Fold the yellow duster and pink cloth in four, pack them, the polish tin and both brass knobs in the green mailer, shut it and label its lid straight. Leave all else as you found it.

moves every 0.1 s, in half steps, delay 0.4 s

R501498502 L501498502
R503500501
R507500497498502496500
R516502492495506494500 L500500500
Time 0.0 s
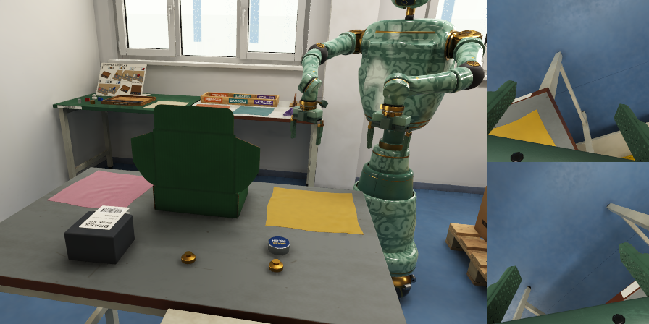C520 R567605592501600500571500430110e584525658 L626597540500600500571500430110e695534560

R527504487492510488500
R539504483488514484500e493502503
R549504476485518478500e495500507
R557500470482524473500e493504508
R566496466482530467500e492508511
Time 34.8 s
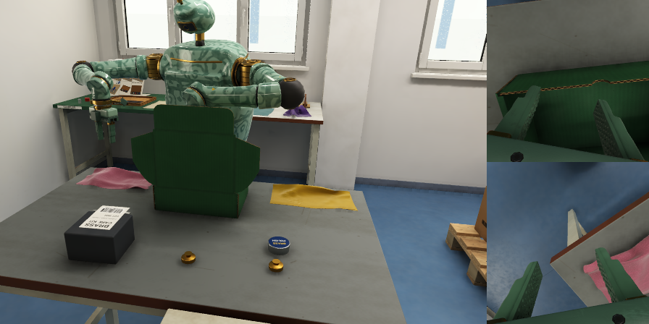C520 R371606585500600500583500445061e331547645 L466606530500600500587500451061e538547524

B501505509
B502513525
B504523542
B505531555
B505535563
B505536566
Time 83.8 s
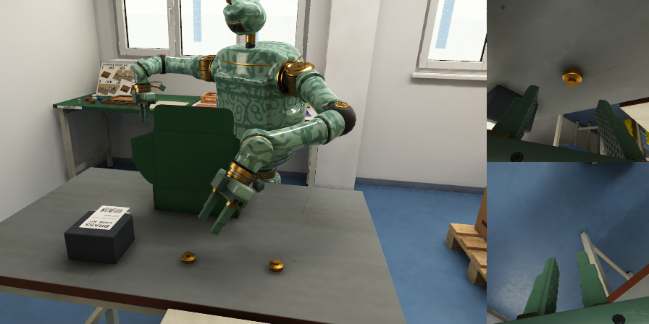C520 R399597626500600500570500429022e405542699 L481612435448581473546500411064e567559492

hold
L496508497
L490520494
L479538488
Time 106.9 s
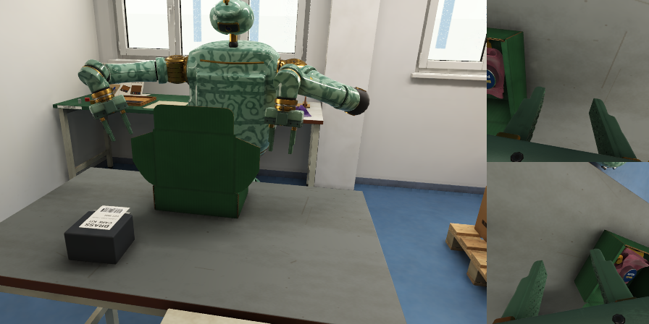C520 R404588535540591492577472557050e360547609 L531588509492599488591502460051e596556549

R518486445480472487500 L483478470496536506500e473504486
R518484445479472488500 L483478470495536504500e472502484
R518482445478472486500 L483476470495538504500e470500484
R518484445478472486500 L484476472498538505500e468500484
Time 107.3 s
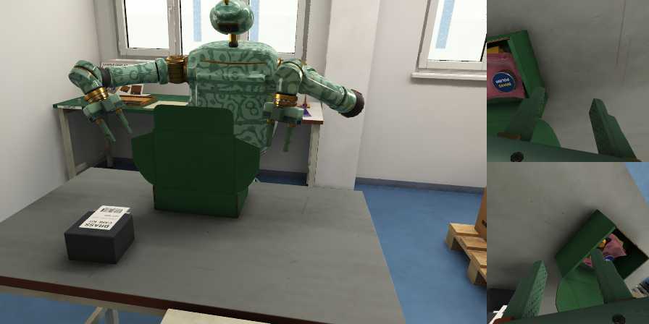C520 R407585524550586489562473574050e364549600 L528584503486598490579505438051e591558546

R518484445476474487500 L484478472498536505500
R517484447474476488500 L484478472495536504500
R517482447474476488500 L484476472495536504500
R516484450476478487500 L484476472496536506500
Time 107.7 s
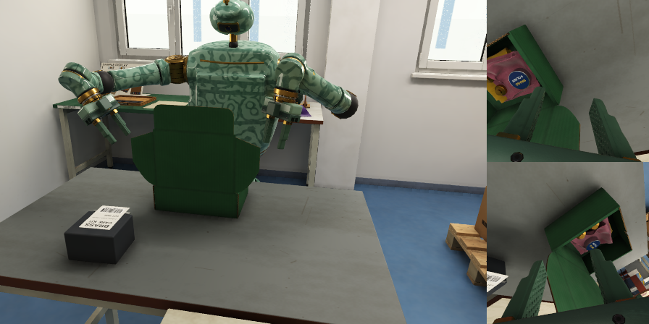C520 R411581512561578489541481589050e371552589 L524579497480598493558506419051e584558542

R512488461482484491500 L484478472498538505500
R509490473487490495500 L482478473496538506500e464476484
R503494488492496497500 L481478474494536505500
L482480473494536505500
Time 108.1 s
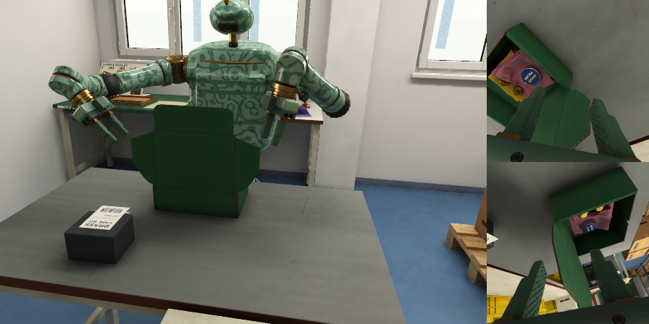C520 R414578500571570487523495597050e381552578 L521574490475597498533507406051e577556539

L480482472493536508500e461476488
L478484473493534508500
L482486477493526508500
R501498502 L486490485495520507500
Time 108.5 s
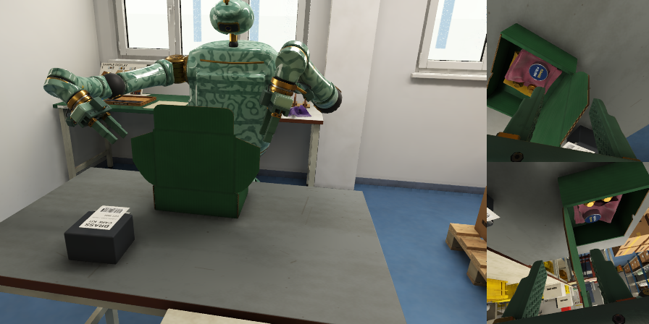C520 R415577496573567486518500598050e385551575 L516569483470595504501505400051e568551536

L494494492
L498498496498504501500
hold
hold
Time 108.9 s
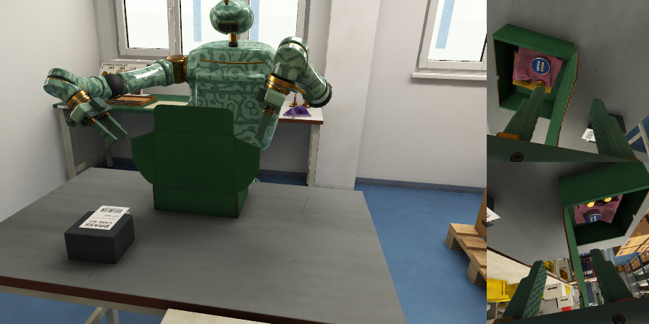C520 R415577496573567486518500598050e385551575 L513567479466594506484501401051e560547534

L501498502
hold
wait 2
R501498502
hold
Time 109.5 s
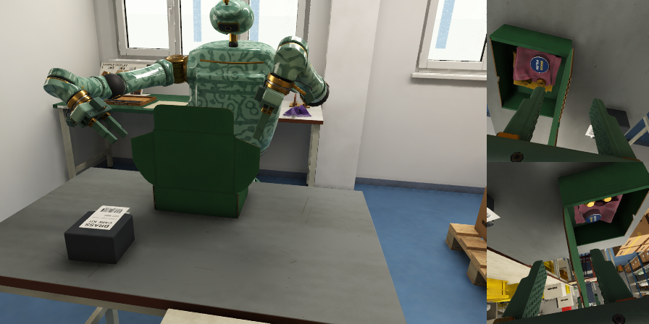C520 R415577496573567486518500598050e385551575 L512567478466594506482500402051e559547534

hold
R507504501 L496508502
R518514500 L493520503
R531526496 L487536504
R539534494 L482548504
R541536493 L480554505
R538534495 L482548504
R530526497 L487536504
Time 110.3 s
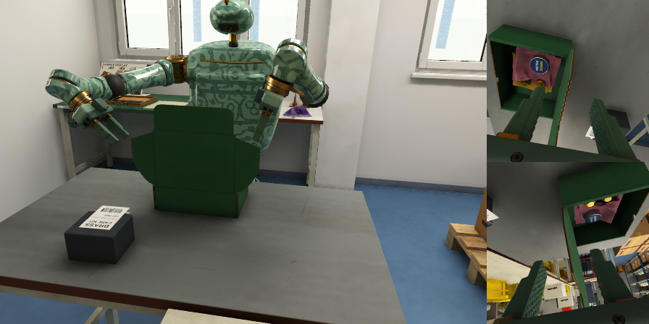C520 R419580496573567486519500598050e385554575 L511571479466594506482500402051e559550535

R521516497 L491524504
R511508499
L498502501
hold
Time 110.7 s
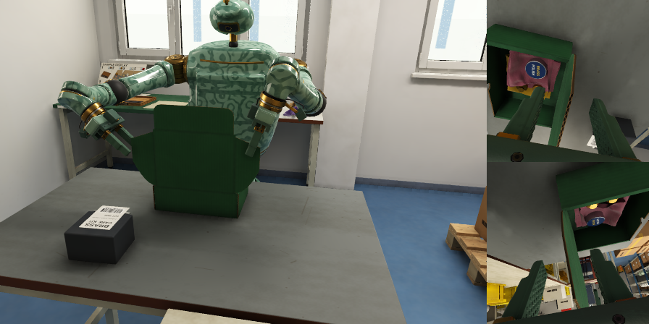C520 R426587495573567486518500598050e388558574 L507581479466594506482500402051e557557536

hold
R498498501500500500460 L503498501500500500460
R501498502500500500460 L503498501500500500460
R501498502500500500471 L501498502500500500470
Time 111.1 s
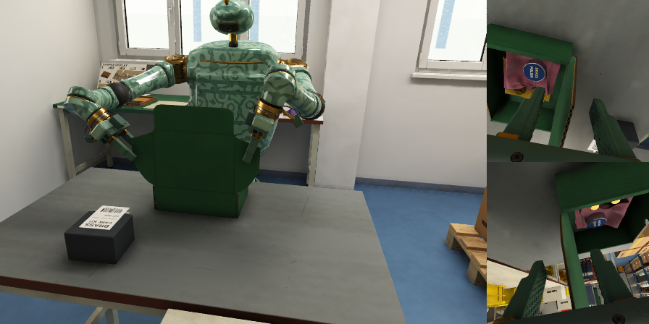C520 R428589494573567486518500598050e388559574 L506583480466594506482500402051e557558536

hold
hold
hold
R499500503500504500500 L499498503500494500500
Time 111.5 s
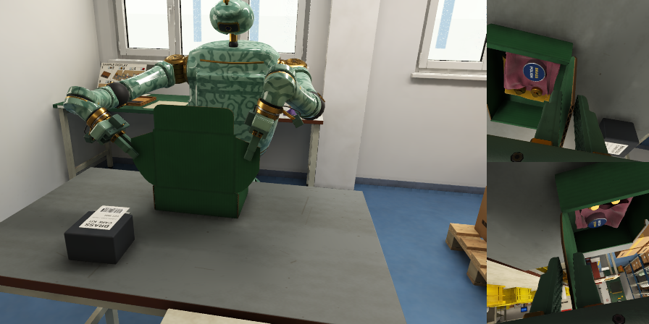C520 R428589494573567486519500598002e388559574 L507583480466594506482500402002e557558536

R501500506500512500500 L500498504500488500500
R503500510500522500500 L500500509500478500500
R504500513500530500500e451512546 L500500513500470500500
R506500517500536500500 L500498513500466500500
R506500517500538500500 L498498514502464499500
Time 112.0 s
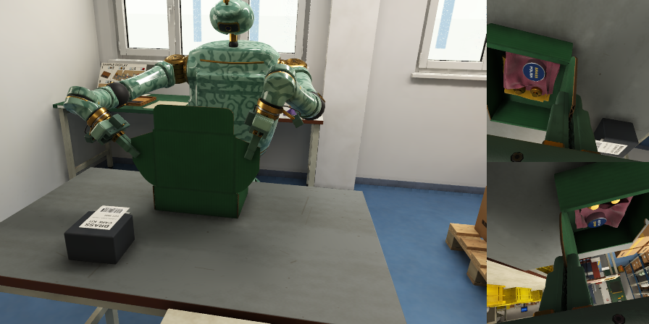C520 R428589494573567485521500598002e386560576 L507583480466594505485500401002e558559536

R508500516500536500500 L498498514502462499500
R510500515500536500500 L498500514502462499500
R511500514502538499500 L497500512502460499500
R511500514502538499500 L495500512502460499500e509506505
